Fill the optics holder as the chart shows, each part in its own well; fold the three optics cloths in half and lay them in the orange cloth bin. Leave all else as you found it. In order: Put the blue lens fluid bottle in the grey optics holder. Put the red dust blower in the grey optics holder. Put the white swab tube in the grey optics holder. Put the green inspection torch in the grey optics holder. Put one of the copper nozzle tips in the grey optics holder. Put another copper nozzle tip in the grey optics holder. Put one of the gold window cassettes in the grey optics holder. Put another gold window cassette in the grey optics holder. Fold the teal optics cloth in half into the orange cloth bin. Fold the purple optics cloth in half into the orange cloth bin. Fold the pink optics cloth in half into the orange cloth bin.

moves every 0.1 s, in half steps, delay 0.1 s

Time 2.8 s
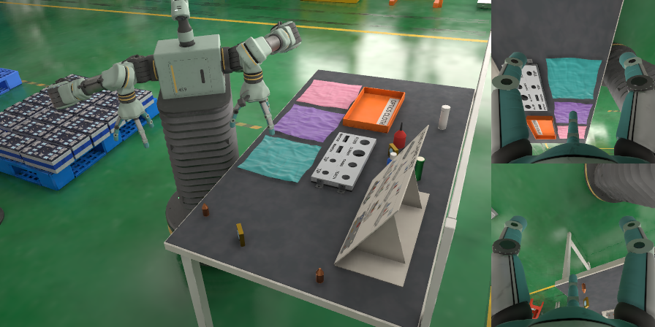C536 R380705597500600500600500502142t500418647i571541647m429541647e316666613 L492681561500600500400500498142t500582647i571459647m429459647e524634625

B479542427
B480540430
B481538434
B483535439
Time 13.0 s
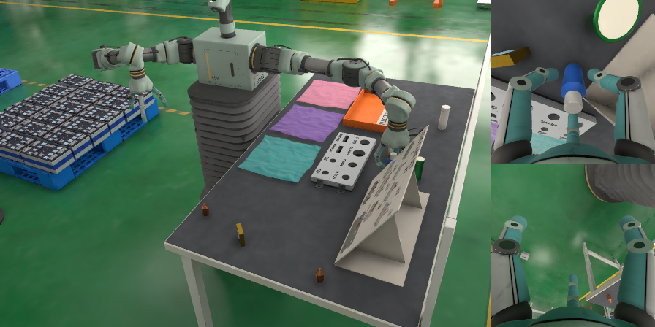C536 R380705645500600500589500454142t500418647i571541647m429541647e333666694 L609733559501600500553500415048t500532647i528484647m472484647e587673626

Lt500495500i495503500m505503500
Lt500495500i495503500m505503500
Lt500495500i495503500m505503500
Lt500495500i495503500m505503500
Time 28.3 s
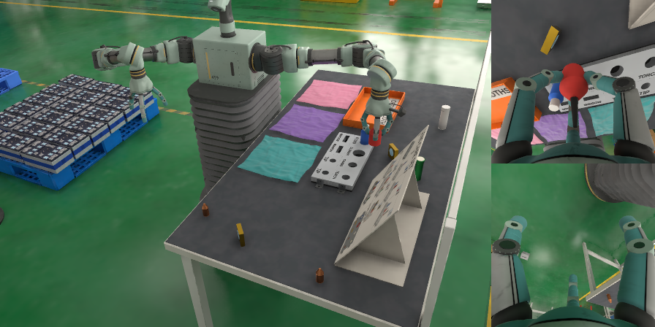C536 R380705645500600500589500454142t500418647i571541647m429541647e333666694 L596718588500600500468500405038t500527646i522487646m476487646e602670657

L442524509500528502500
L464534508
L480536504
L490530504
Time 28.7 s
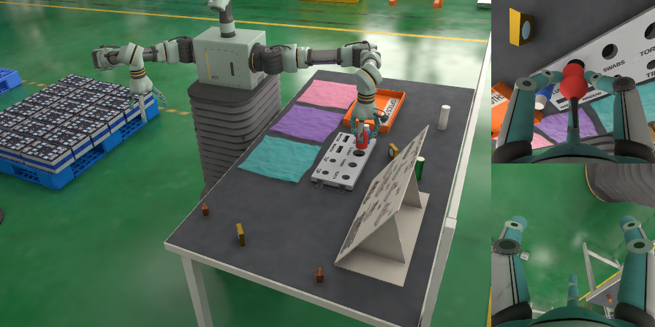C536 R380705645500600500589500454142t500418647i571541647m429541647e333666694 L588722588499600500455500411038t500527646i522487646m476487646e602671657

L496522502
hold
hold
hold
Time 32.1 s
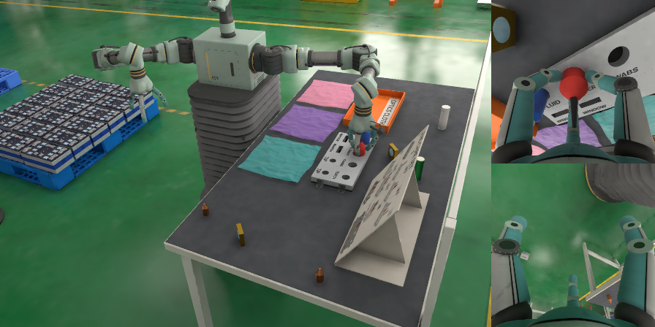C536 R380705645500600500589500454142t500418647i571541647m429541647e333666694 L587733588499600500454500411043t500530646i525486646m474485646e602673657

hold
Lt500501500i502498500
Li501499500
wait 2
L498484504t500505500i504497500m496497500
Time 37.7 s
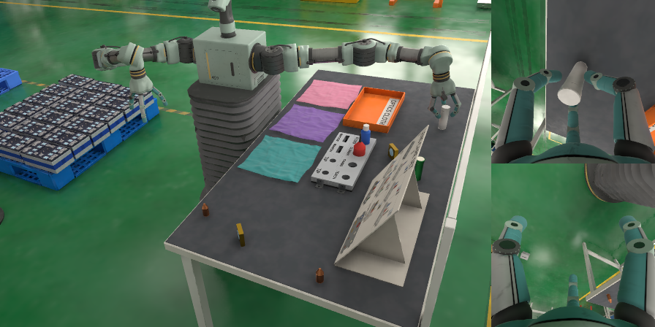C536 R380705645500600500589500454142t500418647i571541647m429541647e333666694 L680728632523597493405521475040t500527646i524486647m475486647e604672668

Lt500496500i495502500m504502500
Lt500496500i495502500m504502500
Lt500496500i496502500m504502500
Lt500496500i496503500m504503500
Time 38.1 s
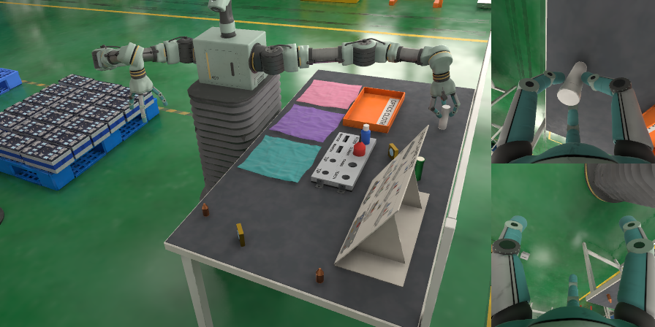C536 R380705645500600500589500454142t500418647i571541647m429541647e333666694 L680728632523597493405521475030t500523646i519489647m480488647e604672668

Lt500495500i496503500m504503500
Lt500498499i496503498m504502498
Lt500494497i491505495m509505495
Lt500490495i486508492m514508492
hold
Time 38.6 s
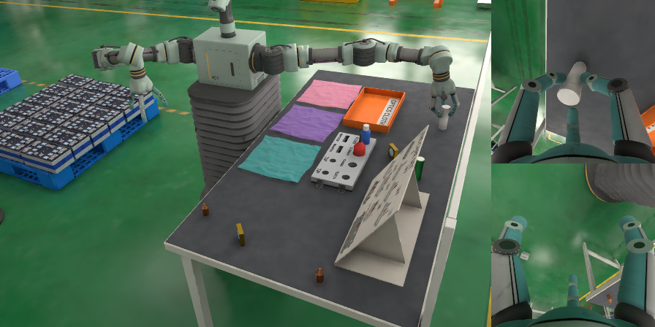C536 R380705645500600500589500454142t500418647i571541647m429541647e333666694 L680728632523597493405521475026t500521647i517490647m481489647e604672668

Lm513507494
hold
hold
L496484504
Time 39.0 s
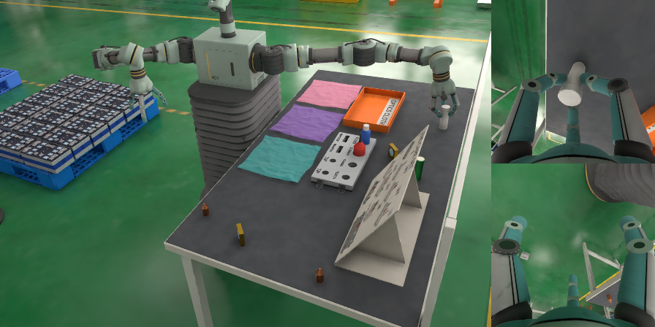C536 R380705645500600500589500454142t500418647i571541647m429541647e333666694 L680728632523597493405521475025t500521646i517490646m482490646e604672668

L494470504e500492508
L490448504
L484432502
L470418492500498500500
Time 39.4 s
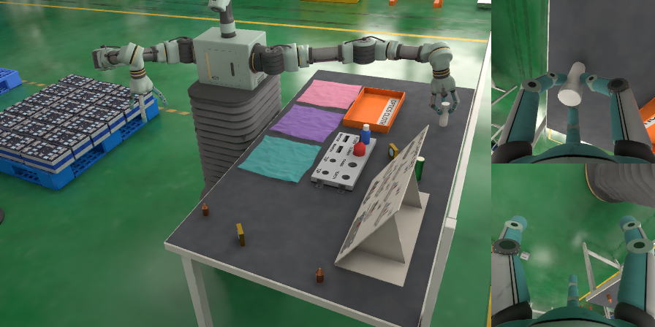C536 R380705645500600500589500454142t500418647i571541647m429541647e333666694 L679722632523597493405521475025t500521646i517490646m482490646e604669670

L454414480500494500500
L434430461498488502500
L420454447498484502500
L411476435498480502500e498484518
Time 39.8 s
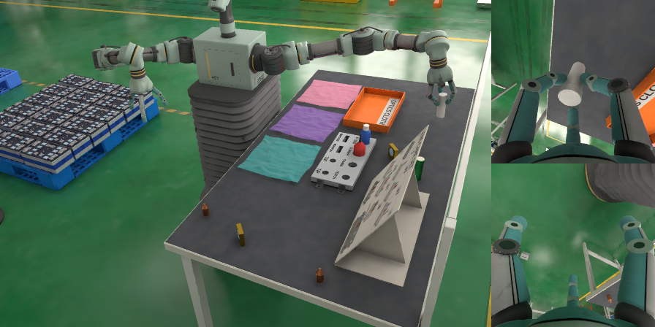C536 R380705645500600500589500454142t500418647i571541647m429541647e333666694 L670711627523597494407520470024t500521646i517490646m482490646e603662675

L407488431500478502500e498492504
L405492429500478502500e500498490
L405494429500478502500
L405494429500478502500
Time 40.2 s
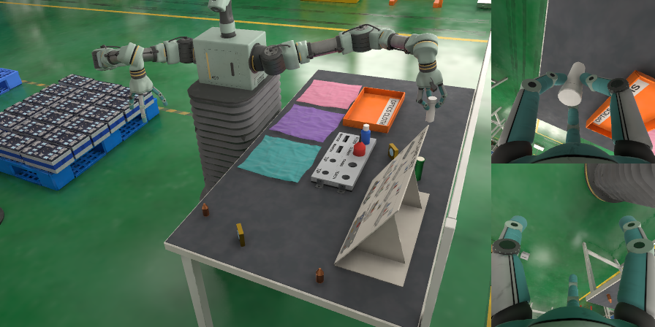C536 R380705645500600500589500454142t500418647i571541647m429541647e333666694 L656710616523597497411520460024t500521646i517490646m482490646e603660676

L405496429500478504500
L405496429500478504500
L405496429498478504500e496504450
L405496429498478502500t500489495i488507494e494506448
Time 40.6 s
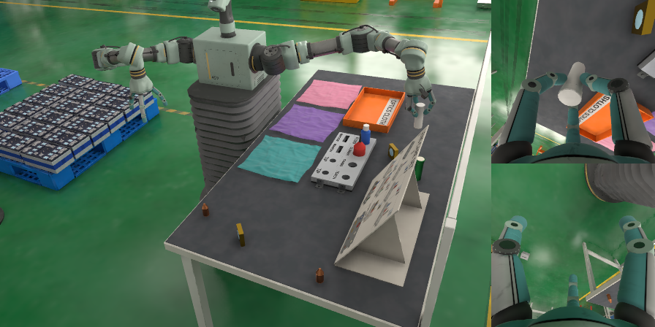C536 R380705645500600500589500454142t500418647i571541647m429541647e333666694 L643710606522598500415519450024t500521646i517490646m482490646e603659672

L405496429498478502500e493508442
L405496429500478502500e489506434
L403496429500478502500e487510430
L403496429500478502500e485514424
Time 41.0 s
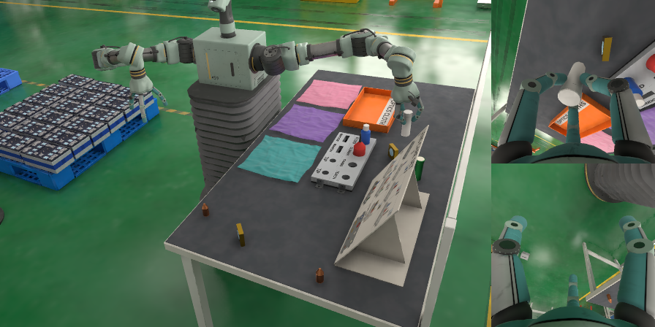C536 R380705645500600500589500454142t500418647i571541647m429541647e333666694 L626709593520598502423518439024t500520646i517490646m482490646e601660660

L405496429500478502500e481518420
L405494429500478502500e477518418
L407496431500478502500e473514418
L413496437498480502500e473514424
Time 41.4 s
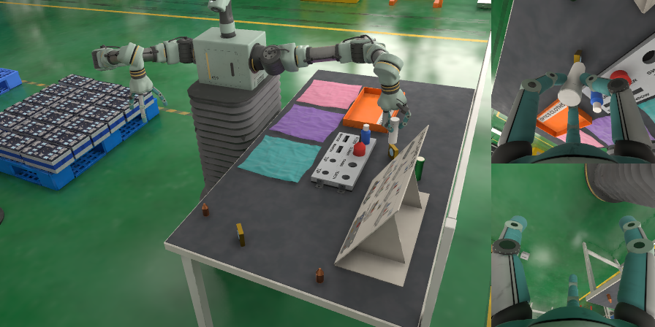C536 R380705645500600500589500454142t500418647i571541647m429541647e333666694 L613709583519598504429517431024t500520646i517490646m482490646e599662651

L422496443498482502500e473522428
L430498451498484502500e473534430
L444498462500486502500e474536444
L454500476500488502500
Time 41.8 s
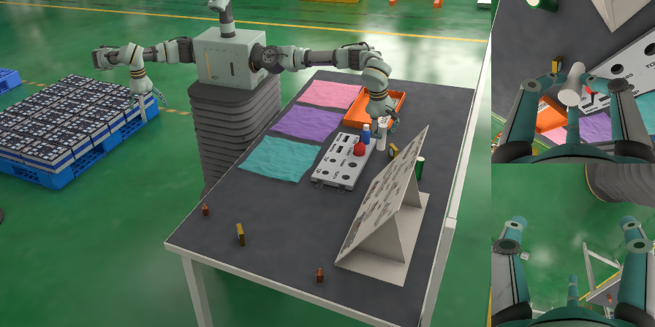C536 R380705645500600500589500454142t500418647i571541647m429541647e333666694 L599709572518598506437516424024t500520646i517490646m482490646e594666638

L464500484500490502500
L466498488498492502500
L468498490498494502500
L466498490498494502500
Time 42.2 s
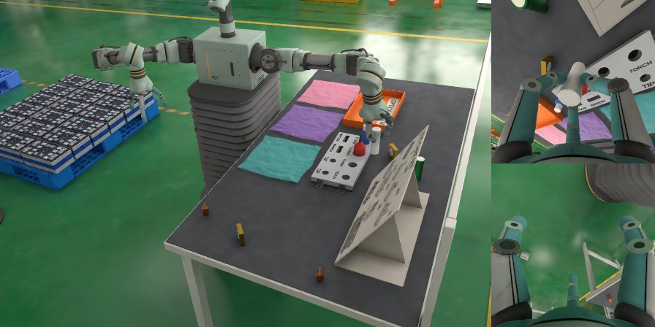C536 R380705645500600500589500454142t500418647i571541647m429541647e333666694 L594709569517598507441516421024t500520646i517490646m482490646e592668633

L448500496500488502500
L422506505500480500500
L412518513500476500500e492482494
L420532519498478500500e496496494
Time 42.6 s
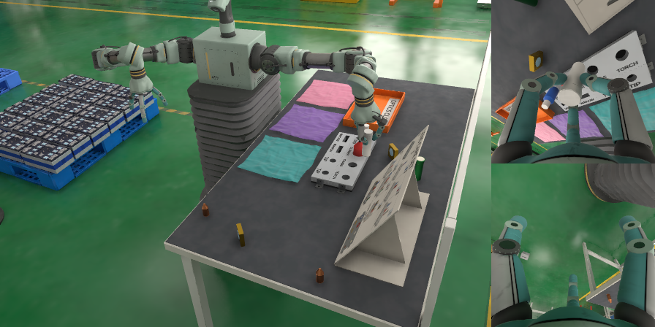C536 R380705645500600500589500454142t500418647i571541647m429541647e333666694 L584711569516598508448516416024t500520646i517490646m482490646e590665631

L444540518500484502500
L468544514500490502500
L486538510
L496528506
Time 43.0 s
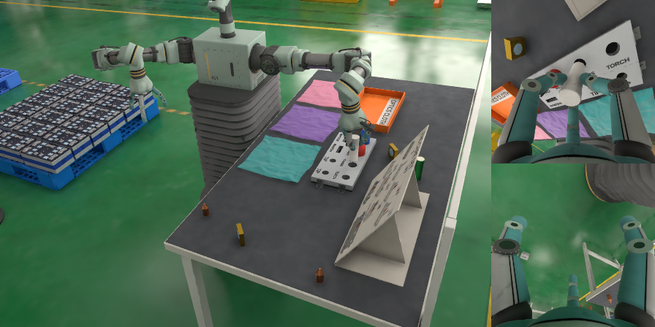C536 R380705645500600500589500454142t500418647i571541647m429541647e333666694 L577717570515598510454516413024t500520646i517490646m482490646e590667631

L500516506
hold
L500500506
hold
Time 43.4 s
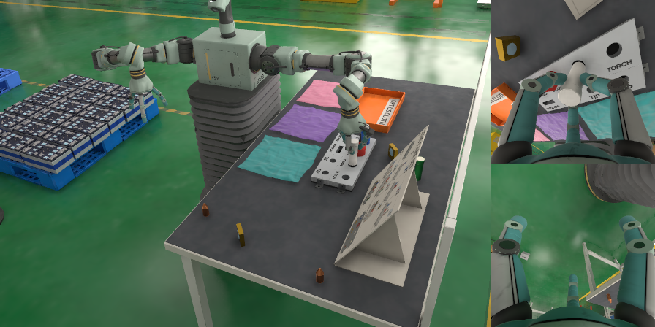C536 R380705645500600500589500454142t500418647i571541647m429541647e333666694 L577720570515598510454516413024t500520646i517490646m482490646e590669631

hold
hold
hold
L502496508
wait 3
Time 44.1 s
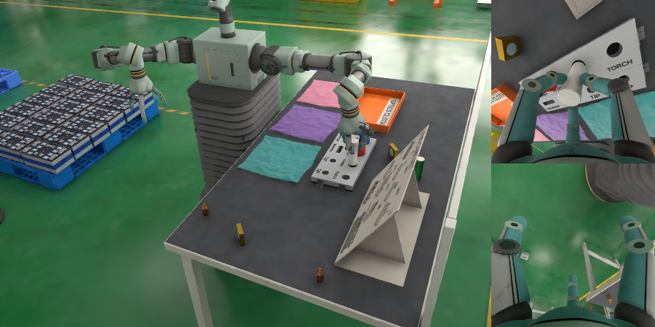C536 R380705645500600500589500454142t500418647i571541647m429541647e333666694 L577720571515598510454516413024t500520646i517490646m482490646e591669631

hold
L500498506
L500502506502500498500i489507495m513506494
L500506506
L502508504
L502510504502500500500
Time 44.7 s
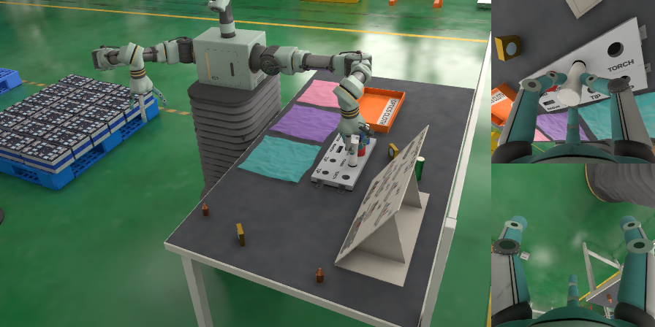C536 R380705645500600500589500454142t500418647i571541647m429541647e333666694 L577721571516598511454517413024t500520646i517490646m482489646e590669631

L502510504
L500510506
L500510506
L500512506
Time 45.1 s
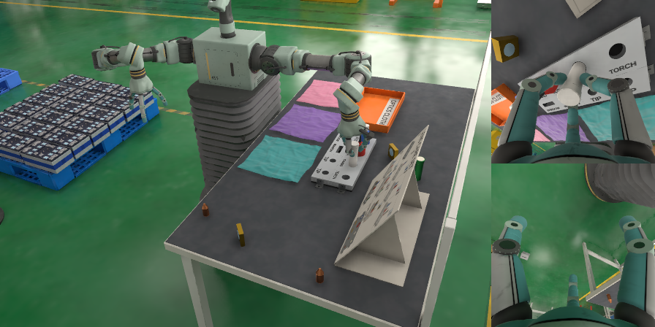C536 R380705645500600500589500454142t500418647i571541647m429541647e333666694 L577723571516598512454518413024t500520646i517490646m482489646e590669631

L500512506
L500510504
L500510506
L500510506
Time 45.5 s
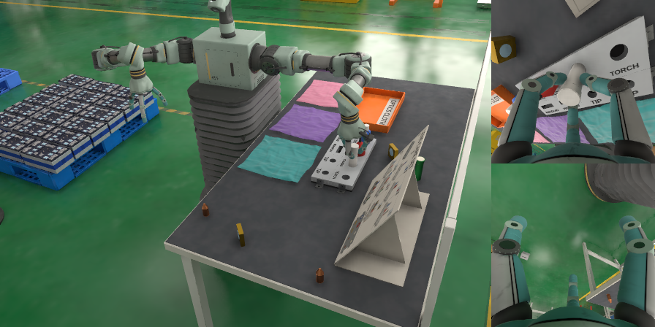C536 R380705645500600500589500454142t500418647i571541647m429541647e333666694 L577725571516598512454518413024t500520646i517490646m482489646e590670631

L500512506
L500510506
L500496506
Li488507494m512508494
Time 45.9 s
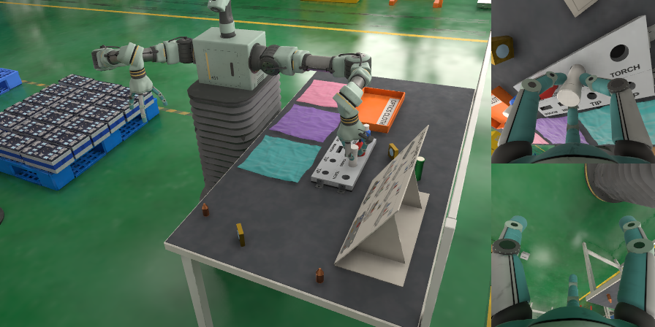C536 R380705645500600500589500454142t500418647i571541647m429541647e333666694 L577727571516598511454517413024t500520646i517490646m482489646e590671631

hold
hold
hold
hold
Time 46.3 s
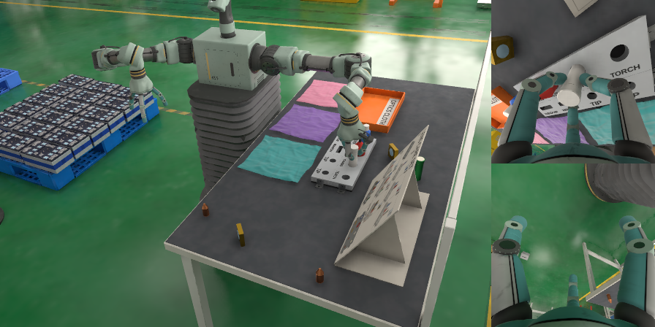C536 R380705645500600500589500454142t500418647i571541647m429541647e333666694 L577727571516598512454518413024t500520646i517490646m482489646e590671631

Lt500493497i491505496m509505496
Lt500498499i497501499m503502499
Lt500501500i501500500m499500500
Lt500502500i502499500m498499500
Lt500503500i503499500m497498500
Lt500504500i504497500m496498500
Lt500509500i508495500m493496500
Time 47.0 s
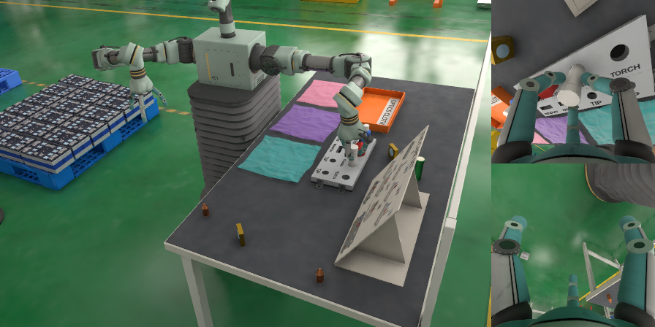C536 R380705645500600500589500454142t500418647i571541647m429541647e333666694 L577727571516598512454518413032t500524646i520488646m478487646e590671631

hold
hold
Lt500502501i503499500
hold
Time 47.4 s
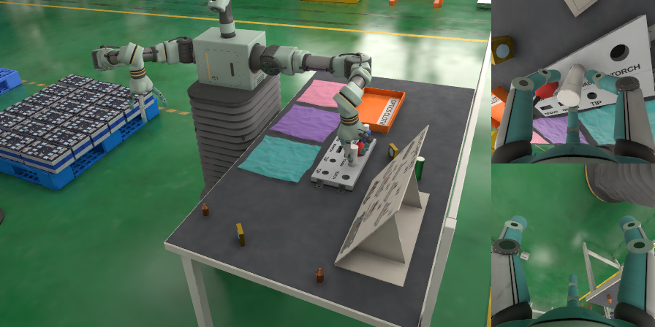C536 R380705645500600500589500454142t500418647i571541647m429541647e333666694 L577727571516598512454518413047t500531647i528484647m473484646e590671631

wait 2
L500484504t500505500i504497500m496498500
L498470502t500506500i505497500m494497500
L496448500t500506500
L494432500
L500418496498498500500
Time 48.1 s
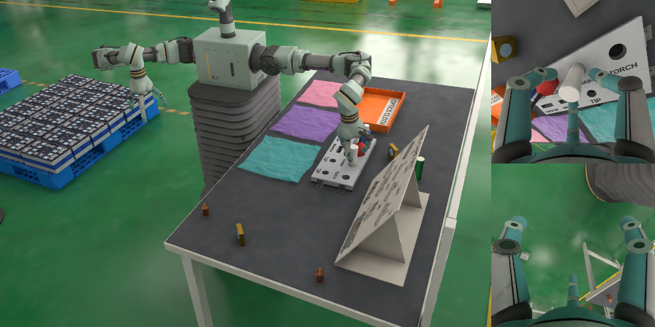C536 R380705645500600500589500454142t500418647i571541647m429541647e333666694 L576723570516598512454518413057t500537647i532482647m468482646e590668631

L508412494498494500500
L524426492492484500500
L538448492488474502500
L552472490484464502500e510518510
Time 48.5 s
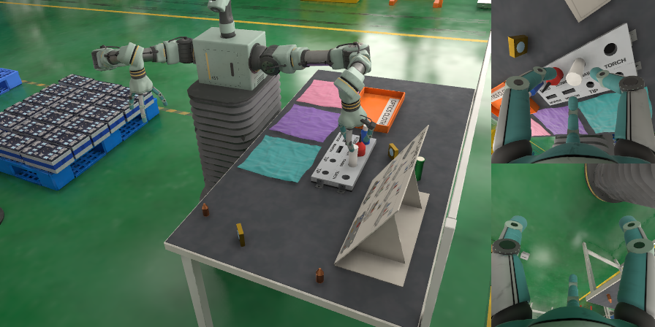C536 R380705645500600500589500454142t500418647i571541647m429541647e333666694 L577711569515598511457516411060t500538647i532481647m467481646e588659630

L562488491484460502500
L568496489484458502500
L572498489482458500500
L572498489482458500500e508520506
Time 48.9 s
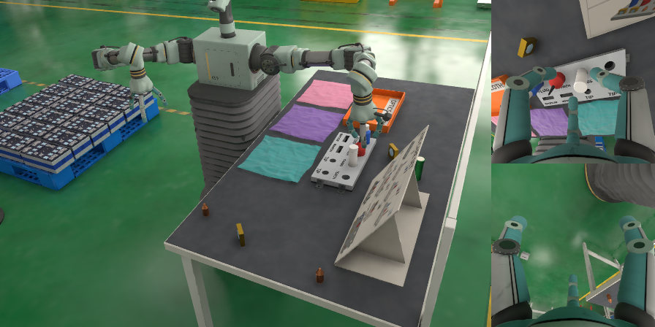C536 R380705645500600500589500454142t500418647i571541647m429541647e333666694 L588708566512599504478507403060t500538647i532481647m467481646e590664632

L572498491482460500500e508516510
L572500491482460500500e506506508
L572500491482460500500e504502504
L572500491482458500500e504502506
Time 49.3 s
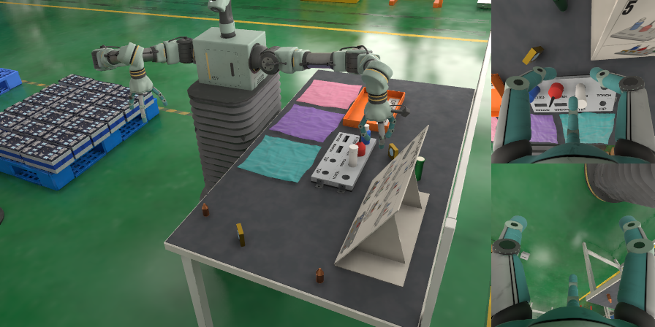C536 R380705645500600500589500454142t500418647i571541647m429541647e333666694 L599709563511599497500497400060t500538647i532481647m467481646e591666634

L572498491482458500500e502500504
L572498489482458500500e498496498
L572500489482458500500
L570502489482458502500
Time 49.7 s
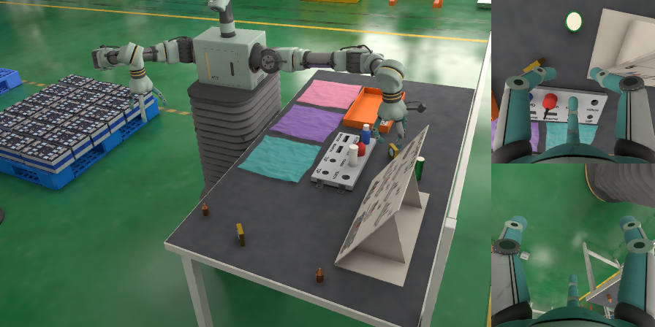C536 R380705645500600500589500454142t500418647i571541647m429541647e333666694 L611709560512599491523488403060t500538647i532481647m467481646e592665634

L566504489480458502500
L562512489482460500500
L556524488484464500500
L548544486488474500500
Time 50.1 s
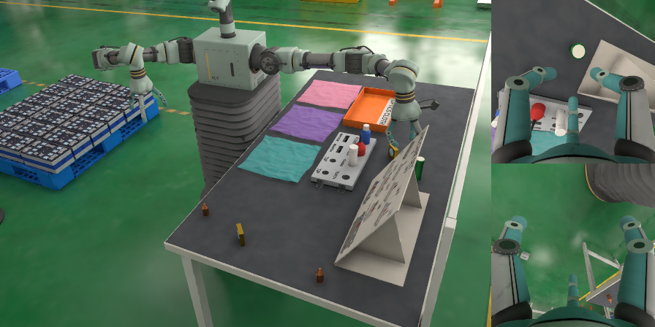C536 R380705645500600500589500454142t500418647i571541647m429541647e333666694 L621710558514598484544479413060t500538647i532481647m467481646e591666633

L540562486
L530574486
L522574486
L516566488
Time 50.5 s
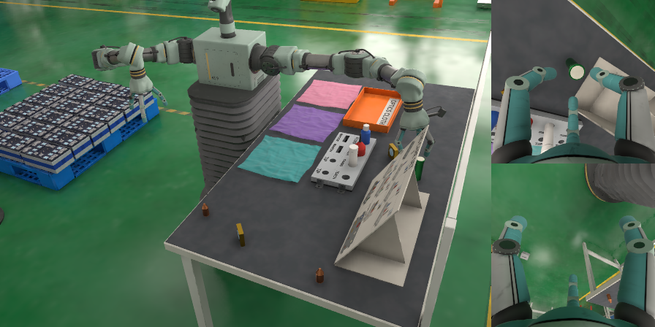C536 R380705645500600500589500454142t500418647i571541647m429541647e333666694 L628721555515597482551477417060t500538647i532481647m467481646e589667629

L510556492
L506542496
L504528498
L502514500
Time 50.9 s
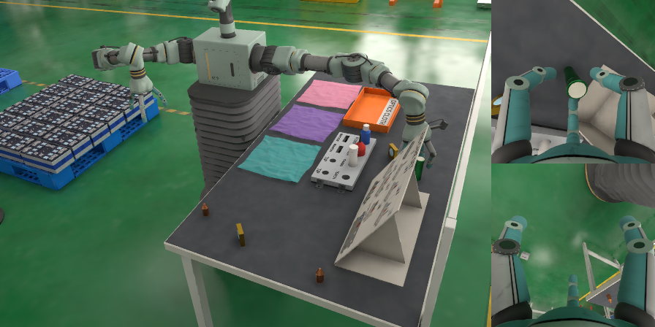C536 R380705645500600500589500454142t500418647i571541647m429541647e333666694 L630729553515597482552476418060t500538647i532481647m467481646e587669626

L500506504
hold
hold
hold
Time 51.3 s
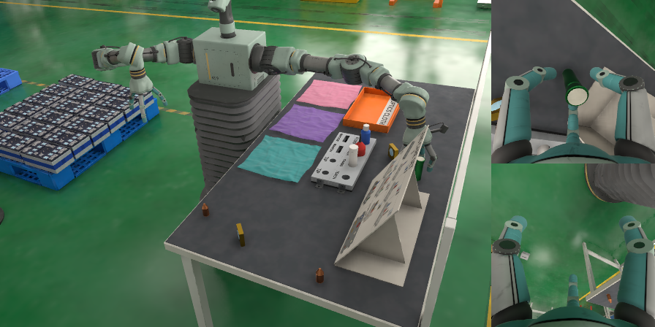C536 R380705645500600500589500454142t500418647i571541647m429541647e333666694 L630731552516597481551476418060t500538647i532481647m467481646e586669625

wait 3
L496496504
L494496504
hold
hold
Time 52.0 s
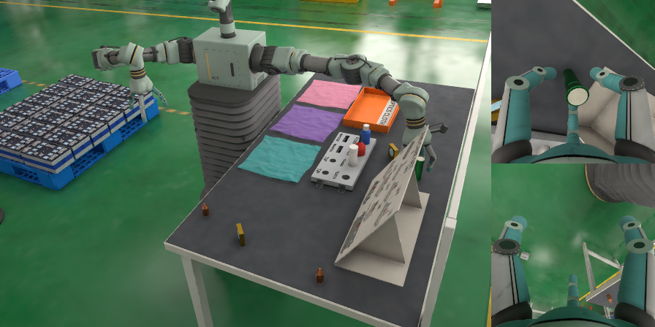C536 R380705645500600500589500454142t500418647i571541647m429541647e333666694 L630732552516597481551476418060t500538647i532481647m467481646e586669625

hold
Lt500498500i498501500m501501500
Lt500494500i496502500m504502500
hold
Lt500494500i496503500m504502500
Lt500494500i496503500m504502500
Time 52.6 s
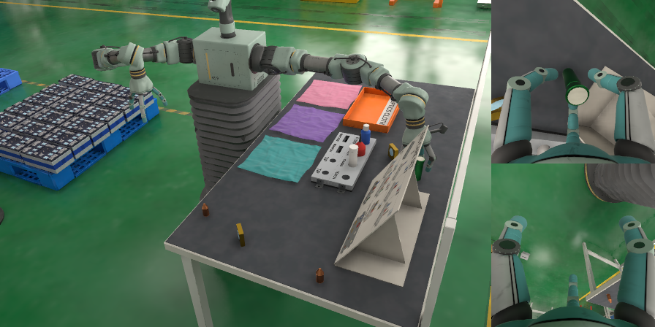C536 R380705645500600500589500454142t500418647i571541647m429541647e333666694 L630732552516597481551476418052t500533647i529483647m470483646e586669625

Lt500494500i496503500m504502500
Lt500494500i496502500m504502500
Lt500494500i495502500m504502500
Lt500494500i496502500m504502500
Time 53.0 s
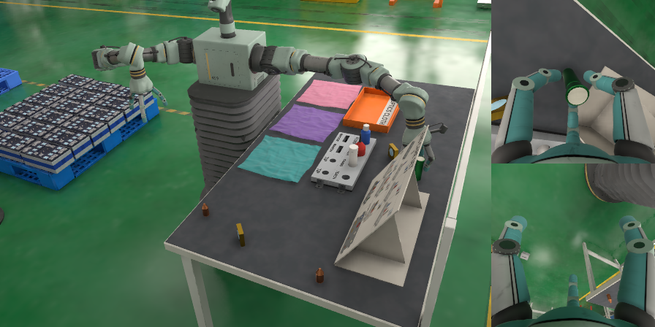C536 R380705645500600500589500454142t500418647i571541647m429541647e333666694 L630732552516597481551476418040t500526647i525486647m474485646e586669625

Lt500494500i496502500m504502500
Lt500494500i496503500m504502500
Lt500494500i496503500m504502500
Lt500494500i496503500m504502500
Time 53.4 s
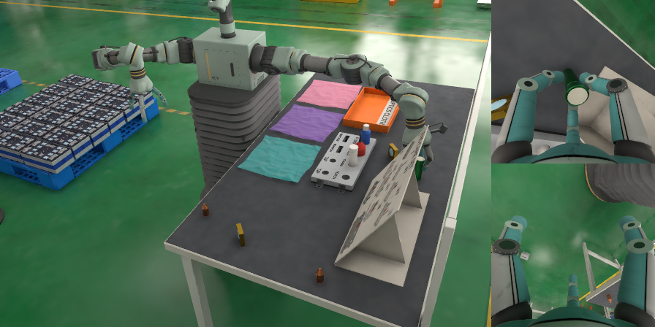C536 R380705645500600500589500454142t500418647i571541647m429541647e333666694 L630732552516597481551476418028t500518647i520489647m479487646e586669625

Lt500494500i495502500m504503500
Lt500496500i495502500m504503500
Lt500496498i496502498m503502499
Lt500493496i491505495m508505496
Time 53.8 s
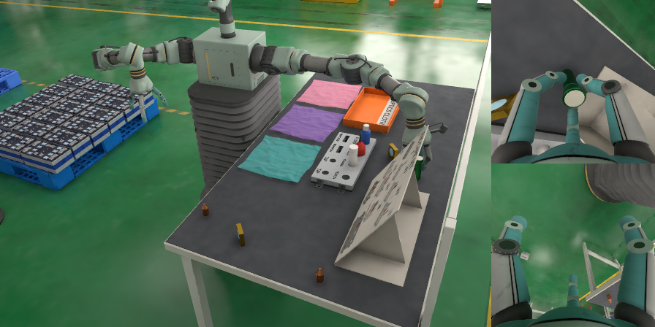C536 R380705645500600500589500454142t500418647i571541647m429541647e333666694 L630731552516597481551476418022t500515648i518490648m481489647e586669625

Lt500489494i486508492m513507493
Lt500489494m514507493
Lt500490495
hold
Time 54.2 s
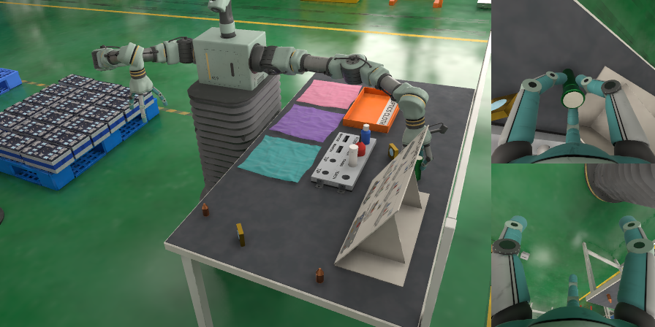C536 R380705645500600500589500454142t500418647i571541647m429541647e333666694 L630732552516597481551476418019t500513646i517490646m482489646e586669625

hold
L498484506
L496470508
L492450512
